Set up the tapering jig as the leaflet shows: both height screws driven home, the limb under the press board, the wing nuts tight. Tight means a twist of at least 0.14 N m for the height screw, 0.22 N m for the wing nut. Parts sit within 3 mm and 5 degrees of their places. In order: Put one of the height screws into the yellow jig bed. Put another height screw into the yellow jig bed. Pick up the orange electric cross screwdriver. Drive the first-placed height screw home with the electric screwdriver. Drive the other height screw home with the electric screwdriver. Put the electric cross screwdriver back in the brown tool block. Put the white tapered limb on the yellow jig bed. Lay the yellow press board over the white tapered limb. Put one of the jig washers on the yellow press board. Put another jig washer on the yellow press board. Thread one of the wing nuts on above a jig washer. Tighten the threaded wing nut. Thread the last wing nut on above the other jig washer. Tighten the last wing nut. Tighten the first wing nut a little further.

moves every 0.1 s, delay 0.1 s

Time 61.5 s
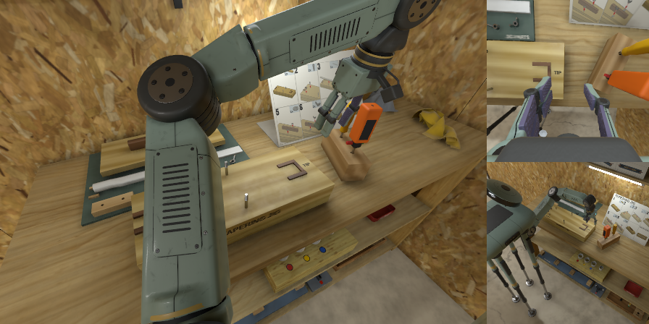C541 R553568360491598518587499550053e480536320

R442510506496471498500
R442510507496469498500
R443510508497469497500
R445510509498470497500
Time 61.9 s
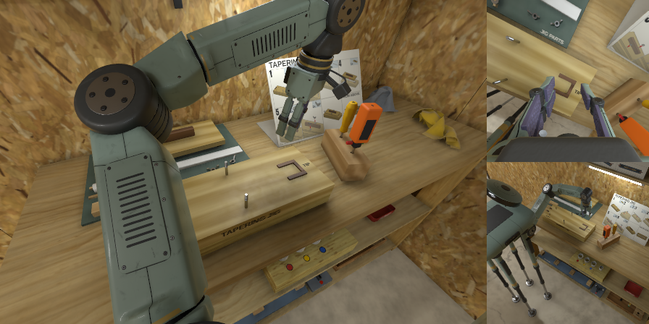C541 R529572362489599509558500581046e463537315

R443511510498469497500
R445511510498470496500
R444511511499470496500
R445511513499472497500
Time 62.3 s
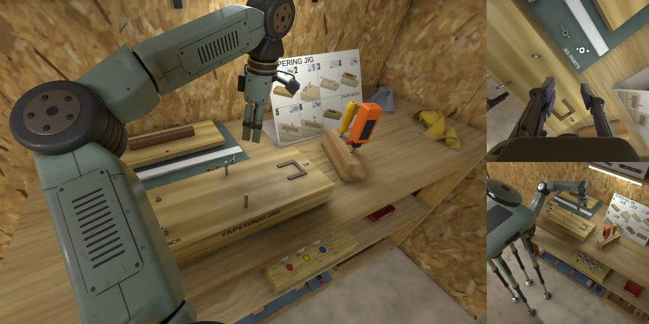C541 R505577366492600502517500598046e447540308

R445511514500474497500
R446511514501475497500
R445511515501477497500
R446511516501480498500
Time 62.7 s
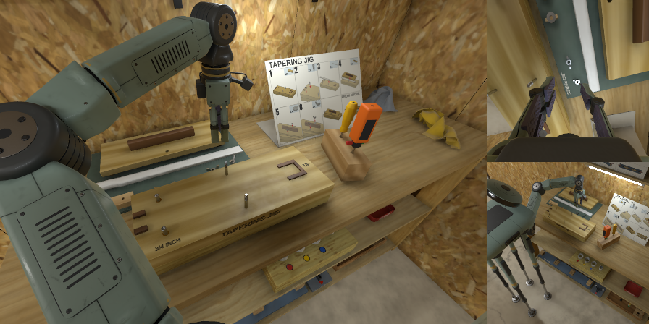C541 R482581372497600500479500598046e436544301

R449511516501484498500
R453510515501488499500
R464507512500494500500
R475505509
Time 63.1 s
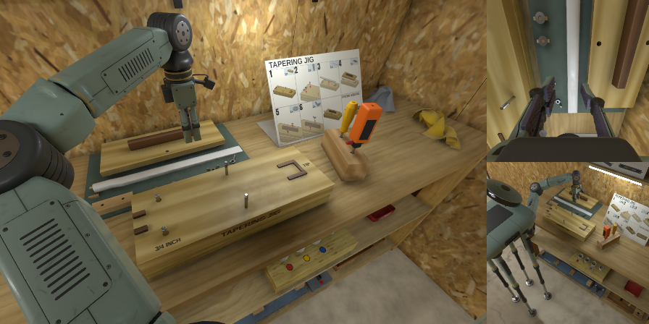C541 R461586378500600500458500591046e430548297

R488502505
hold
hold
hold
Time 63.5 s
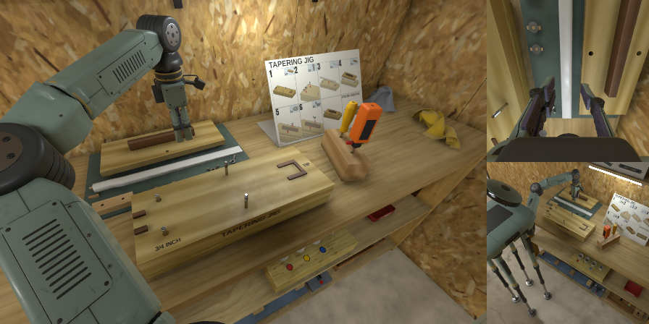C541 R457586380500600500458500591046e430549297

hold
hold
R500500500
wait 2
R489498494
R477496488
R465497482
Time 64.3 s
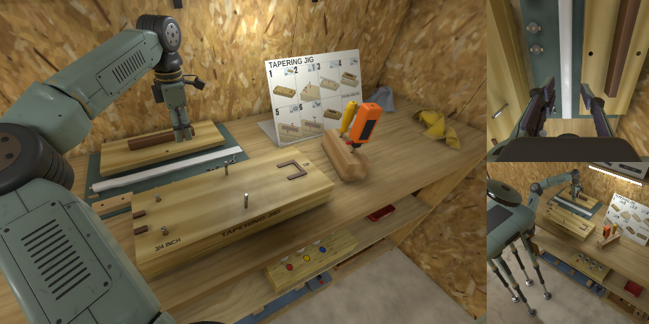C541 R455586379500600500458500591046e429549296

R459501479
R456503478500499500500
R460503479
R470502484
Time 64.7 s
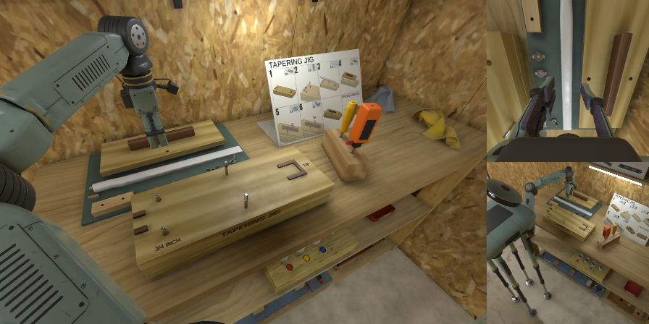C541 R439586371500600500458500591046e422549286

R479501489
R489501494
hold
R500500500
